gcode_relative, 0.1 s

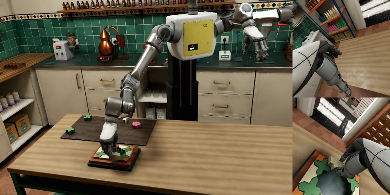R 569 -726 907, 0 1 -100, 79 -62 0, 4, tips 16 37 134, 17 67 135, 7 48 68, -11 46 60. L 565 46 1263, 0 0 -100, -100 0 0, 104, tips 9 10 133, 25 -112 135, 6 -113 135, -11 -113 131. Base. Camera 1588 -875 1631, -87 29 -40, 34 94 -7

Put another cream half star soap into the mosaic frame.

T1 G91 G1 X-0.6 Y0.6 Z-2.1 A0.0 B0.0 C0.0 S0.0
